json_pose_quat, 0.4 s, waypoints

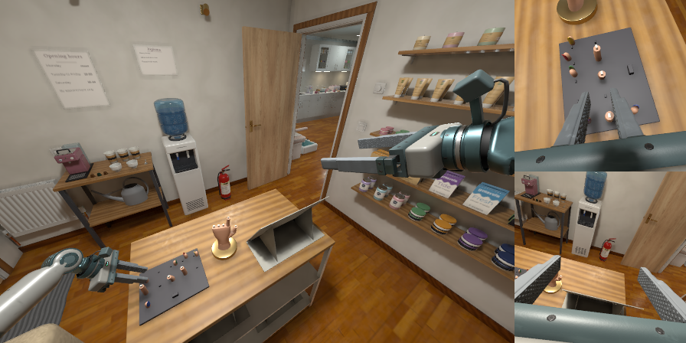R 524 -183 670, 76 50 -41, 59 -80 12, 128. L 495 489 125, 32 -47 -82, -86 -52 -4, 34. Base. Camera 144 6 841, 86 5 -52, 6 -100 0
{"right": {"position": [0.524, -0.183, 0.670], "rotation": [0.122, -0.787, -0.294, -0.529], "gripper": 0.128}, "left": {"position": [0.495, 0.489, 0.125], "rotation": [0.132, 0.827, -0.474, 0.270], "gripper": 0.034}, "base": [0.000, 0.000, 0.000]}

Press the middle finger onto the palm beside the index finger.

{"right": {"position": [0.525, -0.183, 0.670], "rotation": [0.121, -0.787, -0.294, -0.529]}, "left": {"position": [0.465, 0.524, 0.106], "rotation": [0.121, 0.839, -0.457, 0.269]}}
